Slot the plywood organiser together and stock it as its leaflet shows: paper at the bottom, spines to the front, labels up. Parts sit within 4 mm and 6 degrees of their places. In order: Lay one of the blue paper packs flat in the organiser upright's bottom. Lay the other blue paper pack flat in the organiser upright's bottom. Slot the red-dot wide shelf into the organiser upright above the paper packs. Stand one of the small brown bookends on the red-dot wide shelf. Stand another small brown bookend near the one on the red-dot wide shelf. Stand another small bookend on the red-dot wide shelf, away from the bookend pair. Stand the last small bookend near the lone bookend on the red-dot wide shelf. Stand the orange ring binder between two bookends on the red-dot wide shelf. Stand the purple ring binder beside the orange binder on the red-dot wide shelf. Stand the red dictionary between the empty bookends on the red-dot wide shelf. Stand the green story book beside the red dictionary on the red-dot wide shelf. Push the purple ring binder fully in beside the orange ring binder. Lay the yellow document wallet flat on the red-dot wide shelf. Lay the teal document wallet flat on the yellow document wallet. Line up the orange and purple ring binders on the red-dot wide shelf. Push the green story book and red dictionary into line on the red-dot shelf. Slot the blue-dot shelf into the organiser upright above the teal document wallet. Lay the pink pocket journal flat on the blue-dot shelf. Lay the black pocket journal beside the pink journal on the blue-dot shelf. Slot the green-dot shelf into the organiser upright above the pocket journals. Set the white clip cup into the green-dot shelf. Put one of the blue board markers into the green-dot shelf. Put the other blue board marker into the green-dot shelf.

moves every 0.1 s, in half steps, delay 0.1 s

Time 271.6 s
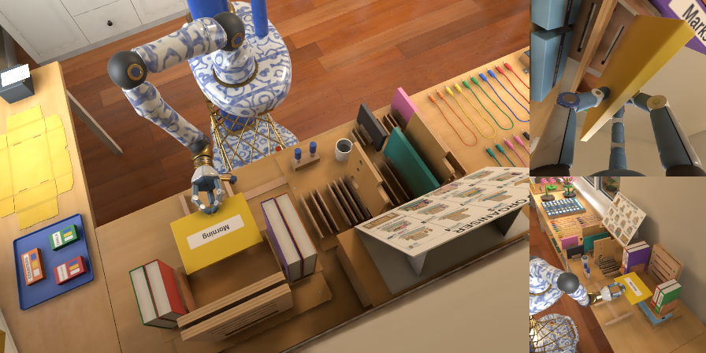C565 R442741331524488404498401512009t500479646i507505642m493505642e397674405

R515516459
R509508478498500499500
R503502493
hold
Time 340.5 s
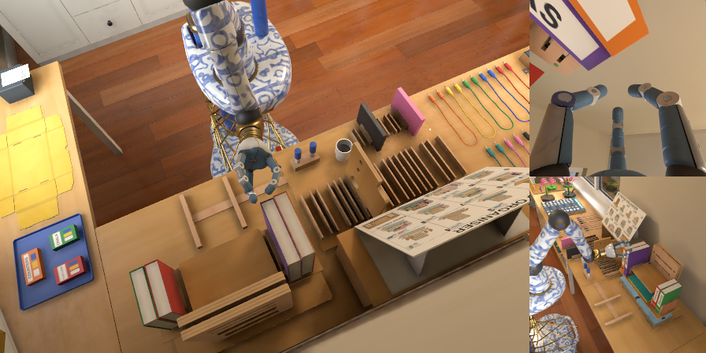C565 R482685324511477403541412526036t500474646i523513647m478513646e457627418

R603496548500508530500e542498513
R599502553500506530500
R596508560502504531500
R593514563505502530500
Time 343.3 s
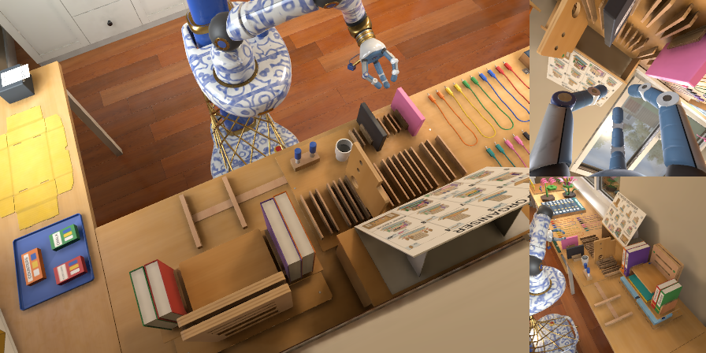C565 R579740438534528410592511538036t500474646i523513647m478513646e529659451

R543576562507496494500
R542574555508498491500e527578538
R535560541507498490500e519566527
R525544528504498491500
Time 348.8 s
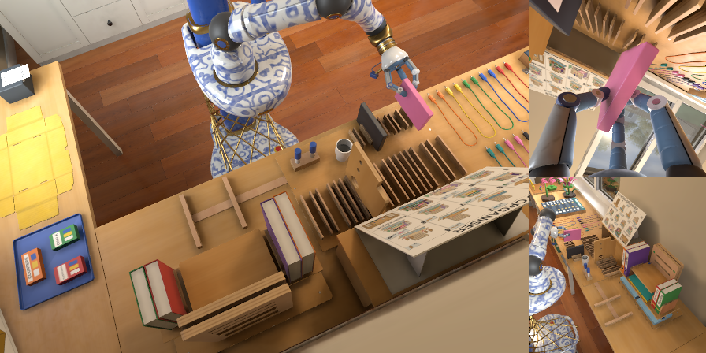C565 R598743431539530413591497540009t500480646i506506642m493506642e530665448

R470440411502502490500
R470438411505502489500
R468440411505502489500e438442452
R466440412503502488500
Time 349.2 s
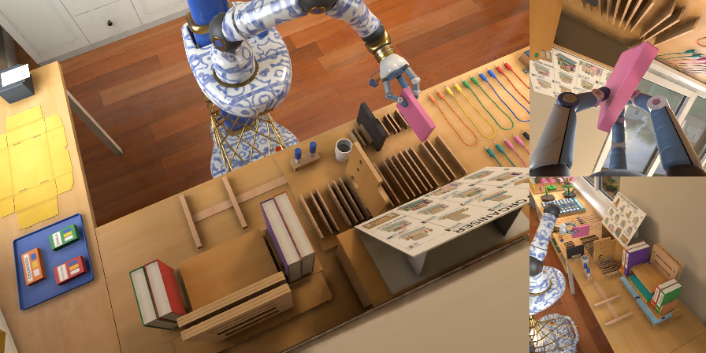C565 R591729410541530414591488540009t500480646i506506642m493506642e519651437

R466442412503502488500
R462442415504500486500t500526485m502483493
R459444413504500484500
R456444414504502484500
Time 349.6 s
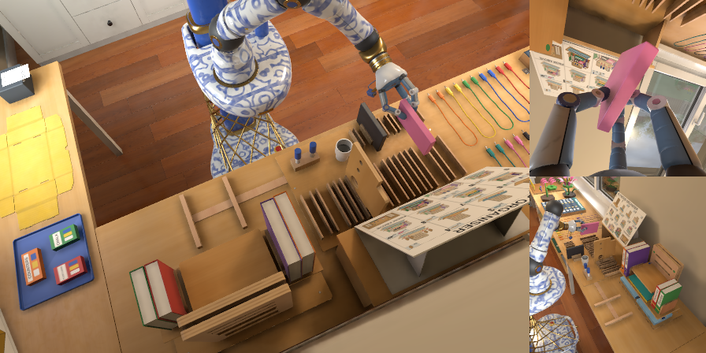C565 R583717391544529415590478539009t500480646i506506642m493506642e505639430

R453446415504502484500
R452446414505500483500
R449446415505500483500e426466495
R446448418508502482500e429470498
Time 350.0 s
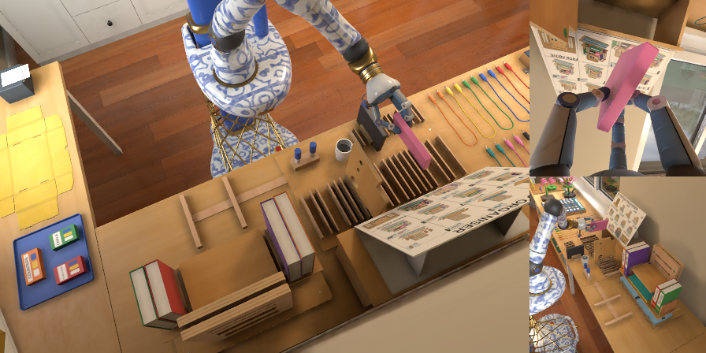C565 R575707375546527416587467537009t500480646i506506642m493506642e490630428

R441450419507502479500
R438452422507500479500
R435454423507500479500
R432454425508502477500
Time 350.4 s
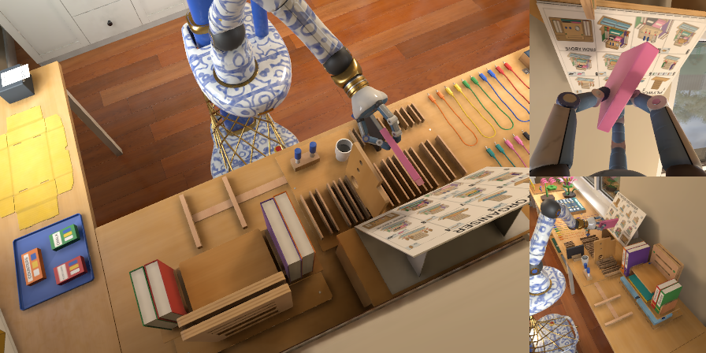C565 R561696356550525417580451534009t500480646i506506642m493506642e476624429

R429456427508502477500
R423460431508502475500
R418464433509500473500t500526484i497483493m502484494
R414466436509500473500e444494498
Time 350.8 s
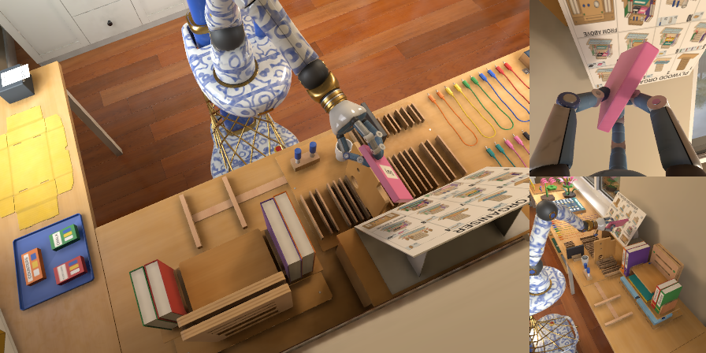C565 R546687341553521418571436529009t500480646i506506642m493506642e465621431

R413468439509502473500e444498494
R409470444510502472500
R404474449511502470500
R400480453511502470500
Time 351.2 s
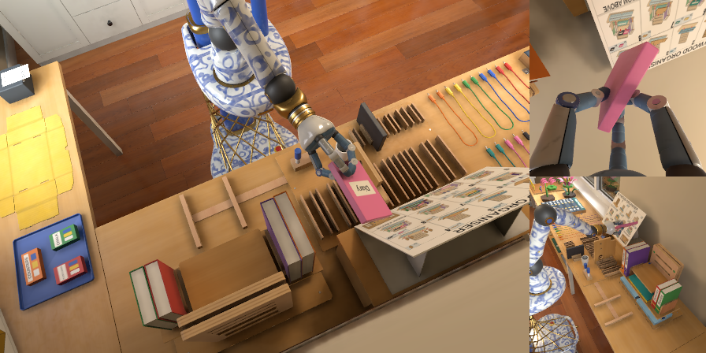C565 R527680329556516419557421523009t500480645i506506642m493506642e454620431

R399484457511502470500
R396486463511500470500
R393490466511500470500
R392496472511502470500e425520492
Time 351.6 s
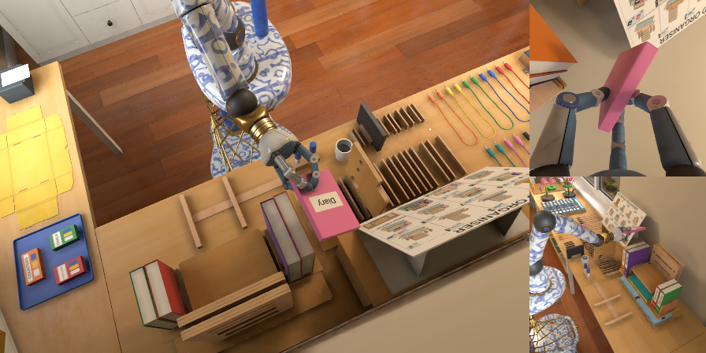C565 R506677320558511420538409516009t500480645i506506642m493506642e442621430

R392502478511502470500e422524493
R390506482511502470500
R391514486510500472500
R392524489509500473500
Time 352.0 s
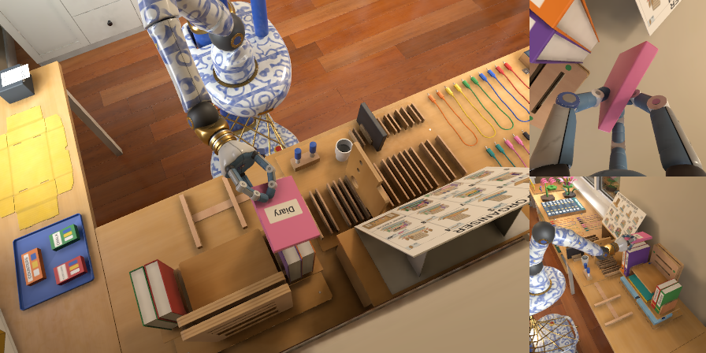C565 R483678316559505419518402507009t500480645i506505642m493506642e427626429

R395534492508502475500
R402546495506502481500
R411560499504500486500
R429578505501500492500
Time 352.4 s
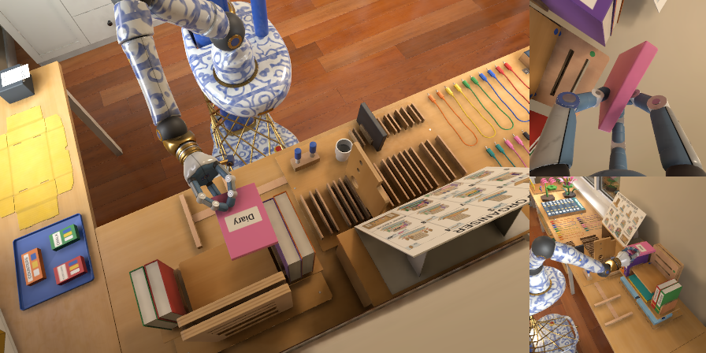C565 R461686315559500419502400501009t500480645i506505642m493506642e412634428

R449590509
R474596511e453562473
R492594514e460562472
R505578515e473550478
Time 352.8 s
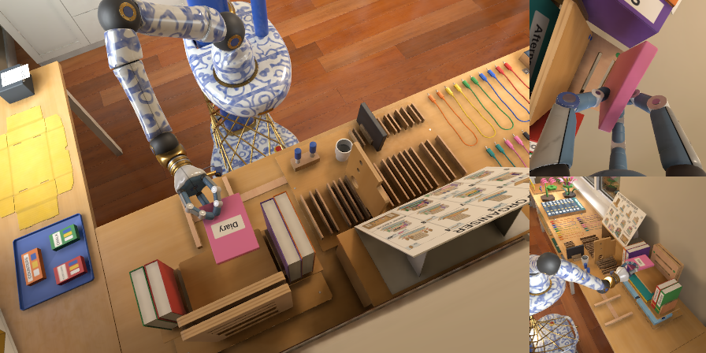C565 R452705317559499419499400501009t500480645i506505642m493506642e400646423

R508556512e484536482
R506526507e493518491
R502508501e499504497
Re500498500
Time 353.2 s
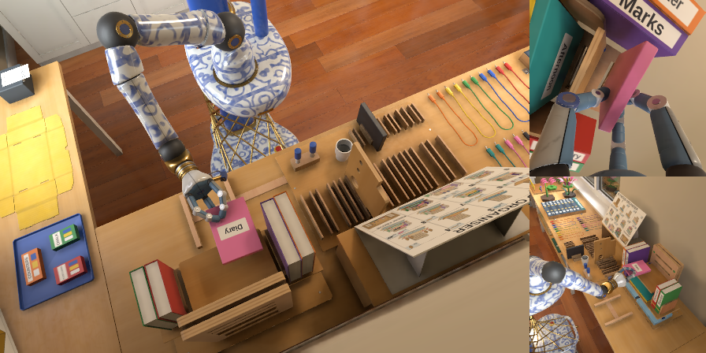C565 R453715319559499419500400501009t500480645i506505642m493506642e396654420

R500498500
hold
hold
hold
R504512491501498498500
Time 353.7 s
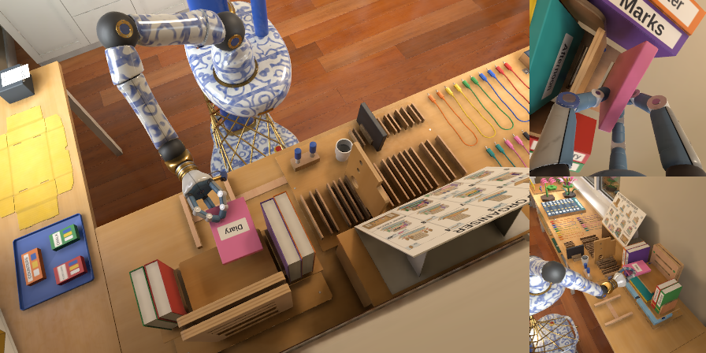C565 R453715319559499419500400501009t500480645i506505642m493506642e396654419

R508526482500496496500
R509534478500494496500
R509532480500494496500
R509528484499494497500
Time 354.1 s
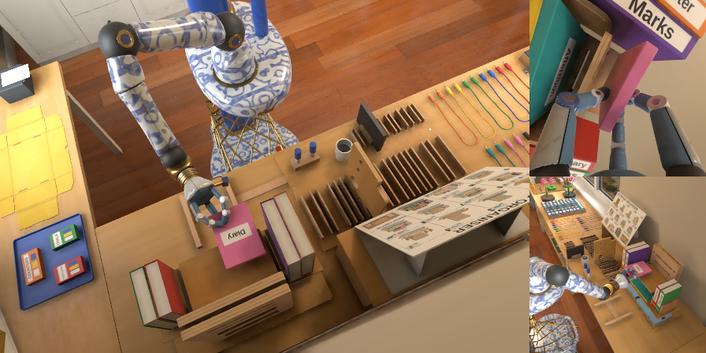C565 R455720316561498421498400501009t500480645i506505642m493506642e395660415

R506524485
R505520489
R504518491501500498500
hold
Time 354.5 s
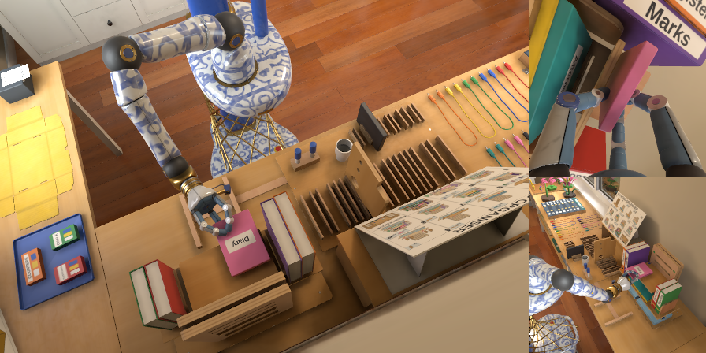C565 R456726313563497423497400501009t500480645i506505642m493506642e395666411

hold
hold
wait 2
R500500500t500514493i496494497m502494498
Rt500501500i499500500m501500500
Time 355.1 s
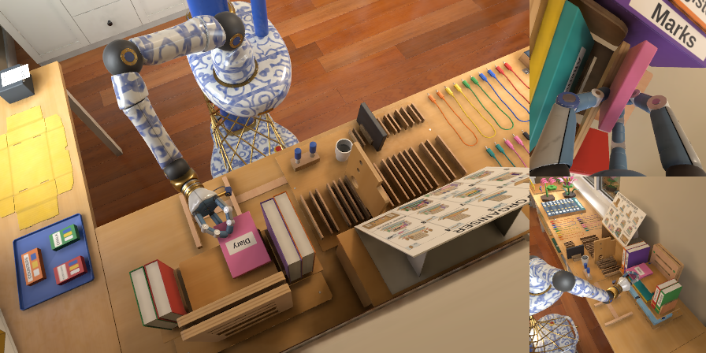C565 R456727312563497423496400501009t500480645i507505642m493506642e395667410

Rt500499500i501500500m499500500
Rt500499500i502500500m498500500
Rt500499500i502500500m497500500
Rt500498500i503501500m497501500
Rt500493500i513506502m487506502
Rt500492500i516507503m483507503
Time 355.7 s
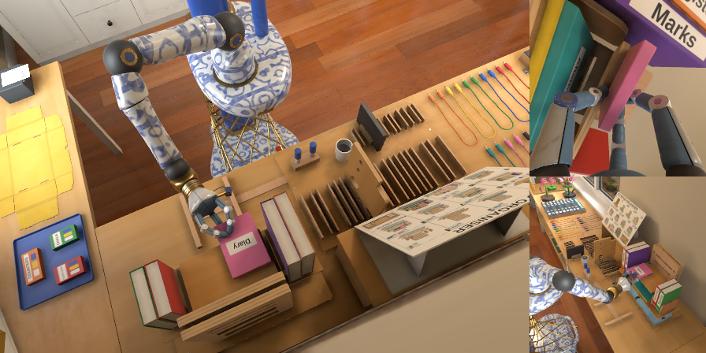C565 R456727312563497423496400501015t500476646i508507643m491508643e395667410

Rt500495500i513506503m488505503
Rt500500501
Rt500502500
Rt500502500
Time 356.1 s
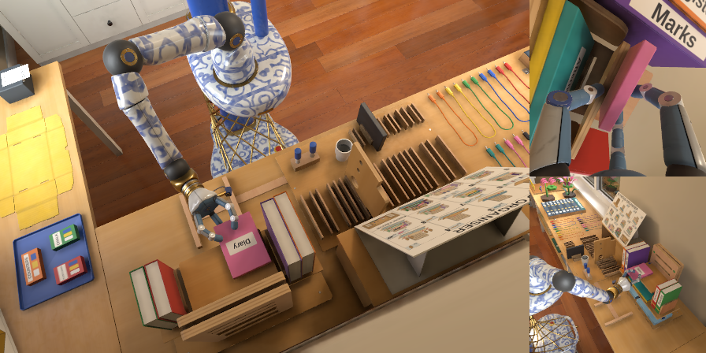C565 R456727312563497423496400501040t500469646i523514646m477514646e395667410

hold
hold
R491500520t500495500i506503500m495503500
R484500539
R477498549
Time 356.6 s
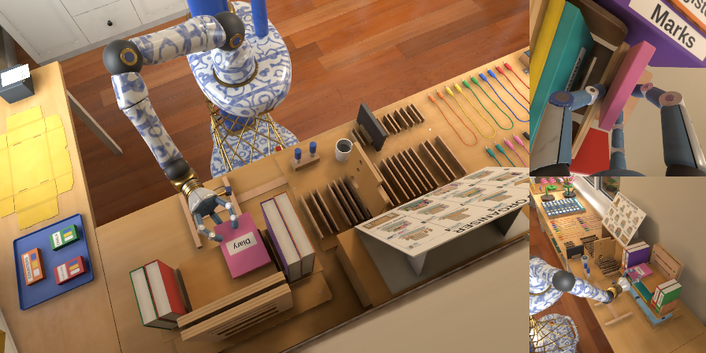C565 R456727313563497423496400501042t500470646i525515646m475514646e395667411

R480500548
R485502541501502503500e485486531
R492504534505506504500
R502506520508512506500
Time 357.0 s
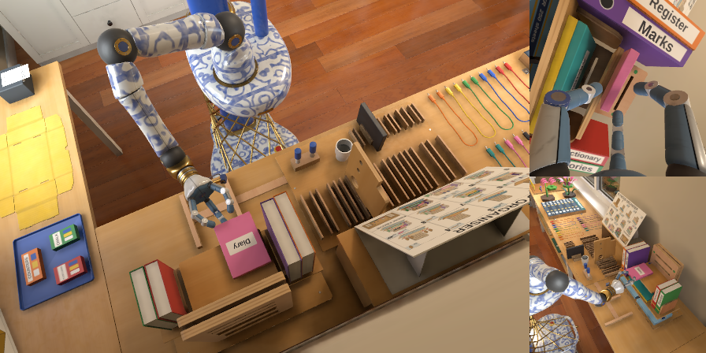C565 R452727323563498422496400500051t500466646i530517646m471517646e392664417

R511508511509516508500
R516510504511516509500
R517512505513516510500
R516512504513518510500
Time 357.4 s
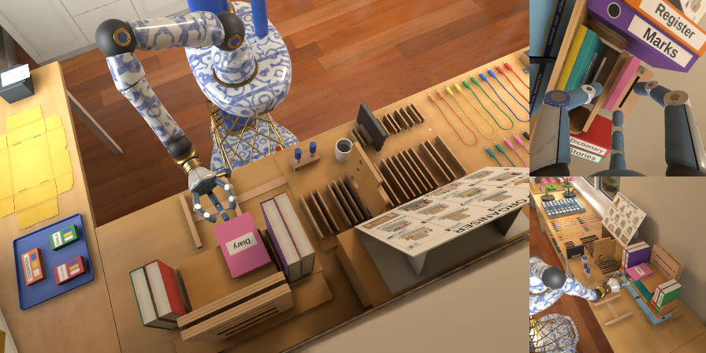C565 R453729326554506416501400494051t500466646i530517646m471517646e393659419

R516510504511518509500
R514508502510514507500
R514508497508512506500
R514504487505508504500
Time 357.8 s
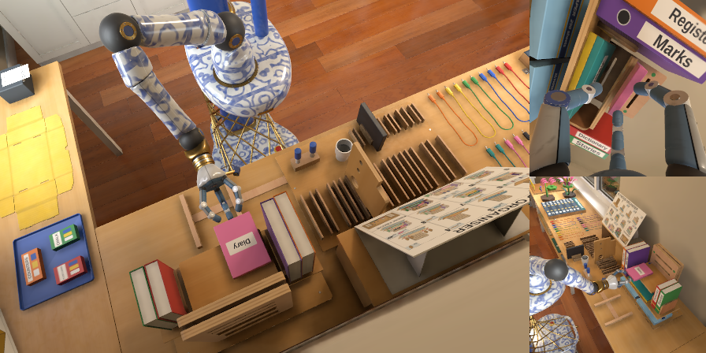C565 R456732327543517411507401485051t500466646i530517646m471517646e399653417

R515500476
R514498467
R516498463
R517498466
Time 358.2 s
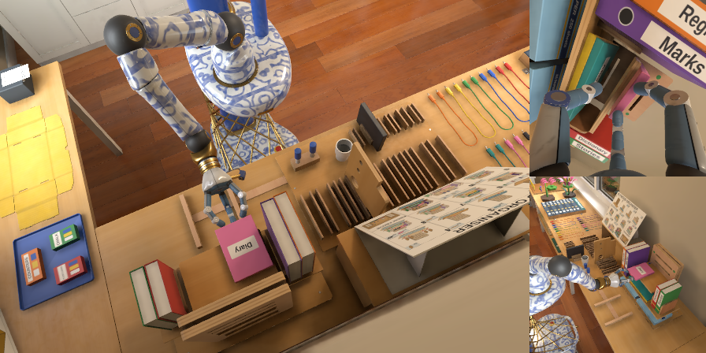C565 R458732323540519410508402482051t500466646i530517646m471517646e403652413

R515500469
R511498474
R508498482
R504500491
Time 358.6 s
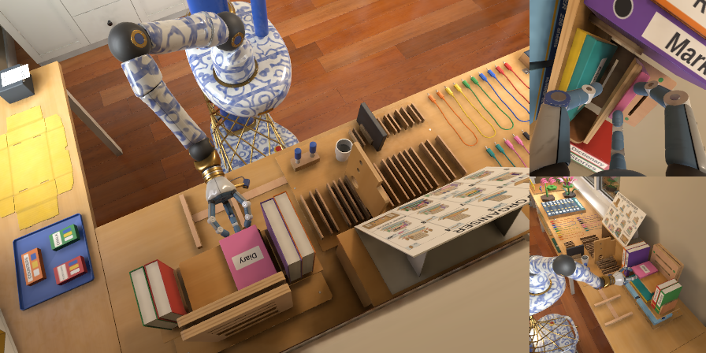C565 R461732315540519410508402483051t500466646i530517646m471517646e406654409

R500500500
R495500511m499500500
R492500518
R494500515
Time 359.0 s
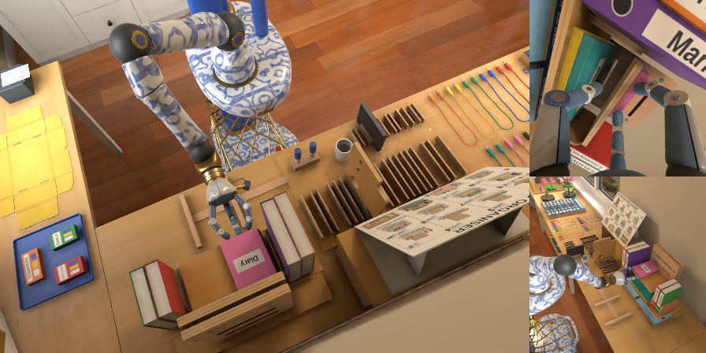C565 R462732315540519410508402483051t500466646i530517646m471517646e406654409

hold
hold
hold
hold
R491486520t500501500m501500500e491486520
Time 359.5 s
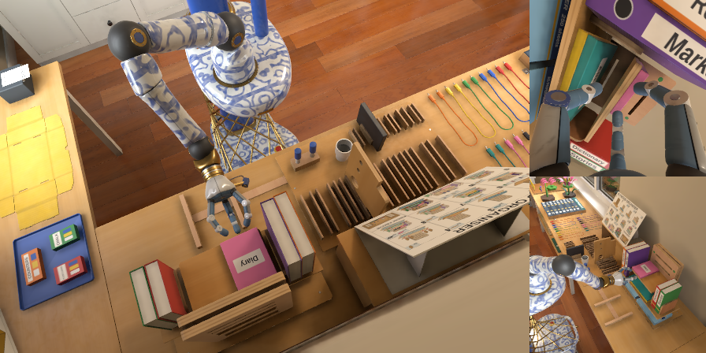C565 R461732317540519410508402482052t500466646i530517646m470517646e405653410

R484468537498500504500t500505499i494496499m506497499e493468538
R489438532490500509500t500502500i499499500m501500500
R502414516483500515500t500504501i497498501m503498501
R517400505480502517500t500503501i497499501m503498501
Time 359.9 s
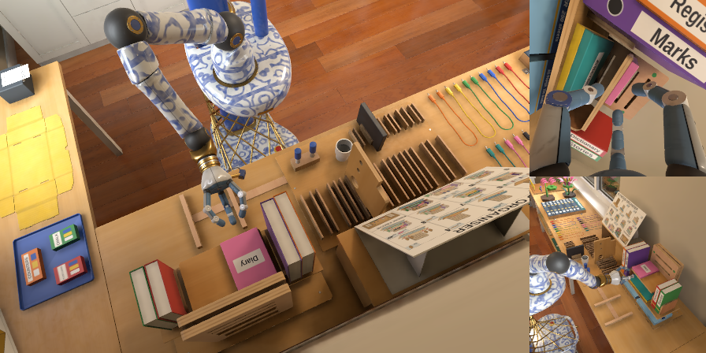C565 R458725322539518410511402485045t500469646i527515646m473515646e405647416

R529398504476504520500t500504500i496498500
R543400501474504521500t500505498i494497498m506497498
R554406501472508521500t500513496i485491494m515492494
R566414502473512519500t500502499i498499499m503498499
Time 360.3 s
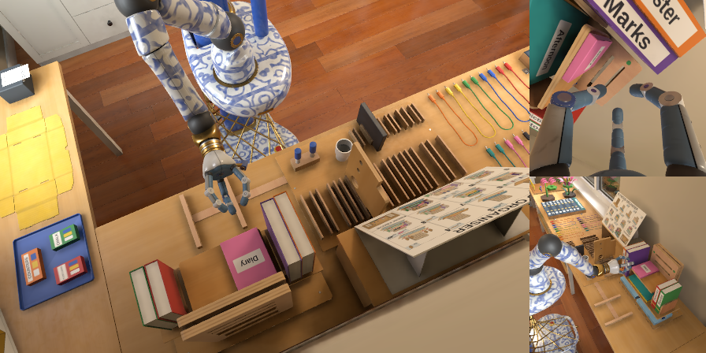C565 R463706323536510407523403499039t500473647i524514647m476514647e418633423

R577420502474516520500t500496502i503502502m497502502
R586432506475518522500m493504503e574478499
R595448516480522522500e570486493
R598468531488522523500t500499500e572490489
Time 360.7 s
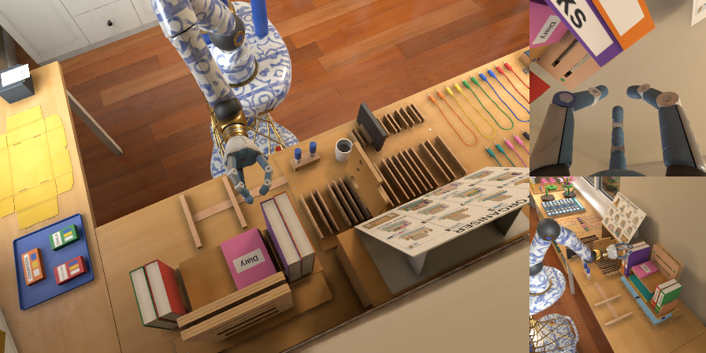C565 R479686323525495403541410515033t500474646i521512646m479512646e434625425

R599486542496522524500e570494488
R597506552502518525500
R591518556507514525500
R586526563511508524500
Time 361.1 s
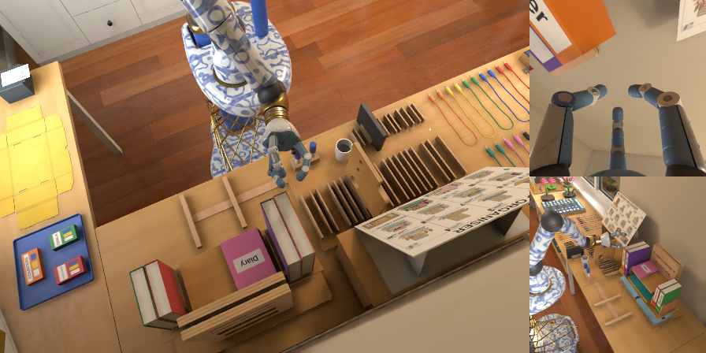C565 R499683331512494401558420512036t500474647i522513647m478513646e449624423

R580532567514504523500e549508488
R575534569514502523500e545510486
R572536572514500523500e547512487
R570538575513496525500e548512490
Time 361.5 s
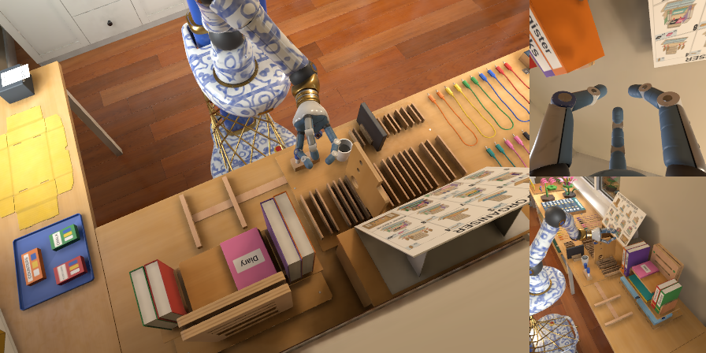C565 R517689345508504400572431503036t500473646i522513647m478513646e460625421

R565538577513494525500e547512492
R560538580512492523500e546514493
R559540581512490523500e548514494
R556542584514488523500e550516495
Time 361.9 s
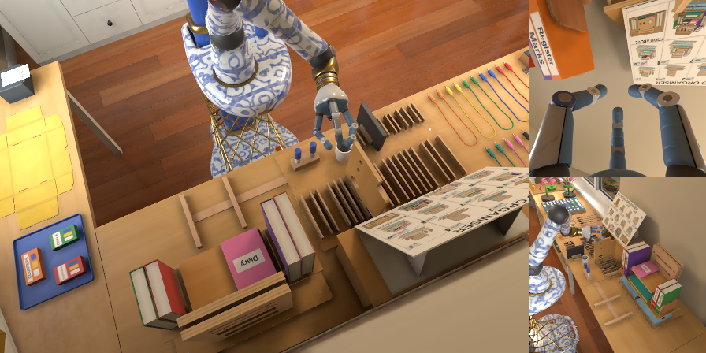C565 R531698362510515402583445500036t500473646i522513647m478513646e470628419

R551542585512488523500e552518496
R548542586511486524500e554522497
R546544587511486524500e555522499
R542546590510484522500e556524502
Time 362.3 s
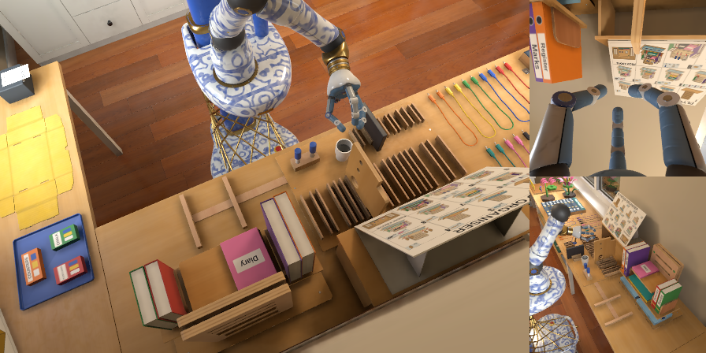C565 R542707380515525404591460504036t500473646i522513647m478513646e481632418

R538548590510484522500e557528504
R536550589510482522500e559530505
R532552588509482521500e561534509
R531554587509482519500e563538511
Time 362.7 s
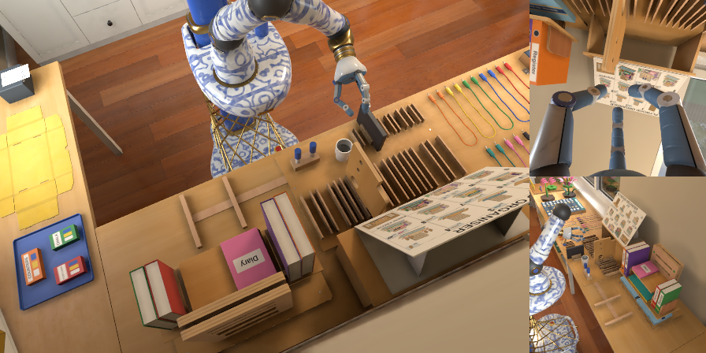C565 R551717399522535409596475513036t500473646i522513647m478513646e493637419

R526558587509482519500e563540516
R522562586507482518500e564544518
R520568582507482518500e563548525
R517572577506482516500e560538543
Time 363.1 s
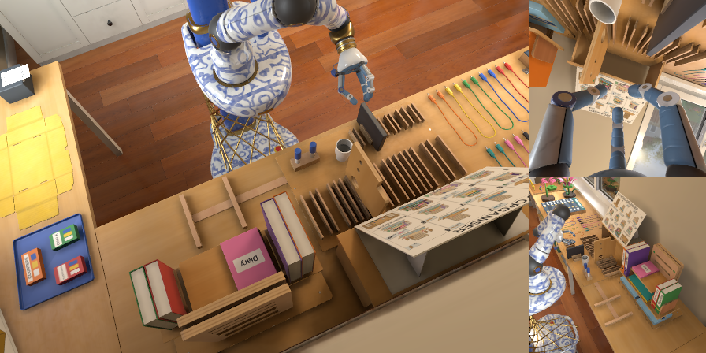C565 R556730418528543414596488525036t500473646i522513647m478513646e507646422

R515576573507484514500e559538546
R511580567507486514500e554550536
R506580557506488511500e550558525
R503566540505490509500e536550517
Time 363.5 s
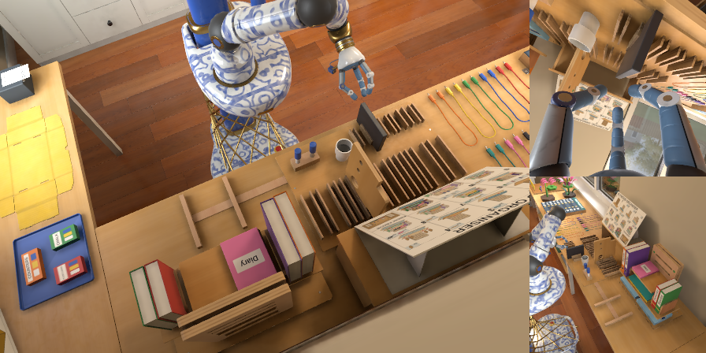C565 R560744432532549419594496534036t500473646i522513647m478513646e520656431

R502548527504492506500e524536510
R499526513
hold
hold
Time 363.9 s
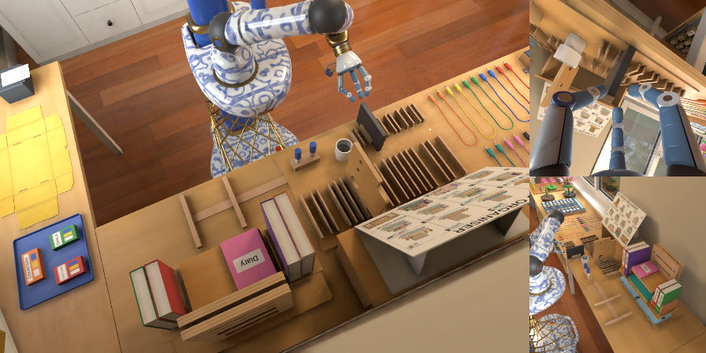C565 R560757440534553422592500540036t500473646i522513647m478513646e526665434

hold
hold
R510502482
R517508464499500502500
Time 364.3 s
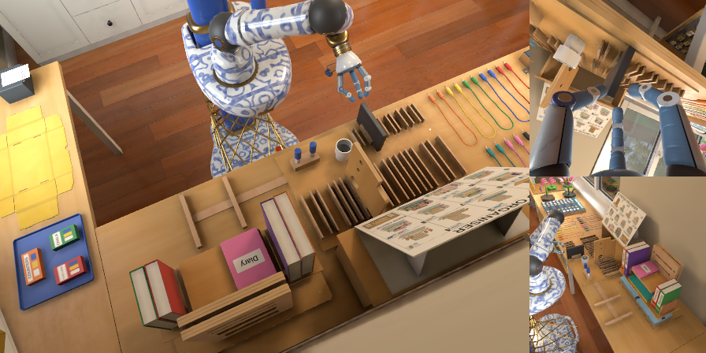C565 R560757440534553422592500540036t500473646i522513647m478513646e526664434

R519516456
R518524458
R516526461e498520475
R514522467
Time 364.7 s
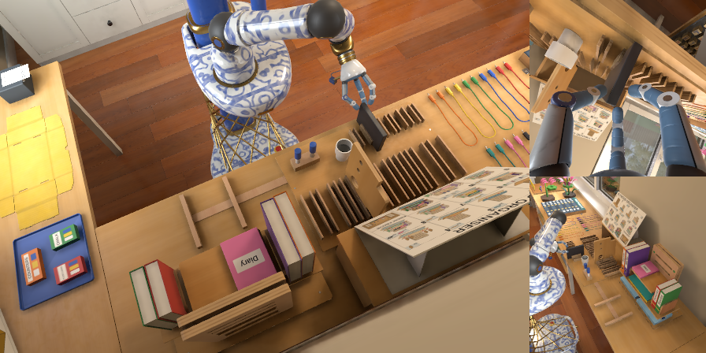C565 R563760433533553422592501540036t500473646i522513647m478513646e525665430

R512516472
R509514480
R505508487
hold
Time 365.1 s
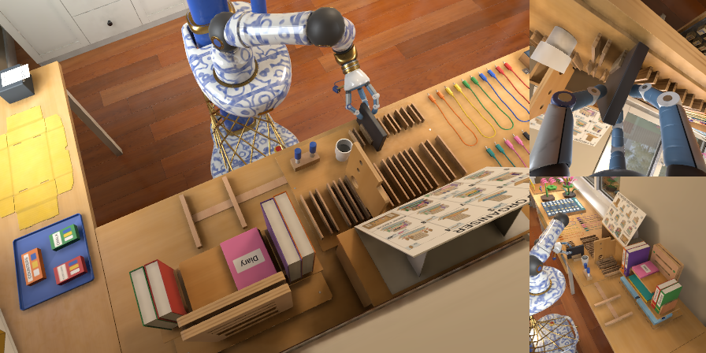C565 R567765426533553422592501540036t500473646i522513647m478513646e525668426

hold
Rt500503500i498498500m502499500
Rt500505500i496497500m504498500
Rt500502500i498499500m501499500
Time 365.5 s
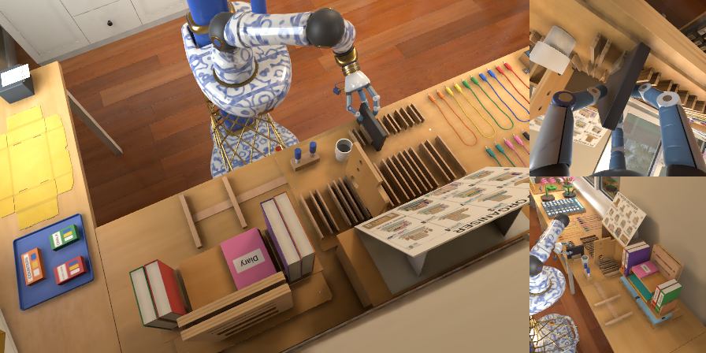C565 R567765425533553422592501540034t500475646i522512647m478513646e525668426

Rt500506498i492496497m508495497
Rt500502500i499499500m501499500
Rt500504499i494497498m505497498
Rt500510496i488493494m512493494
